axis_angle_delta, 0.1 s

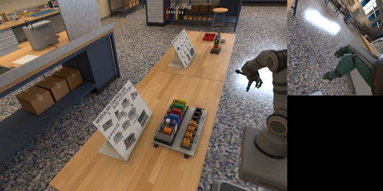R 156 -414 187, -1 -4 -100, -65 -76 3, 66, tips 13 0 104, 17 78 105, 3 78 105. Base. Camera 314 733 889, 40 -70 -60, -89 -44 -7

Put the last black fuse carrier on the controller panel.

position: -1.1 -0.6 0.4; rotation: -0.20 0.06 -0.98 1.4; gripper: 6.6; thumb: 0.0 0.0 0.0; index: 0.0 0.1 0.0; middle: 0.0 0.0 0.0
base: 0.0 0.0 0.0
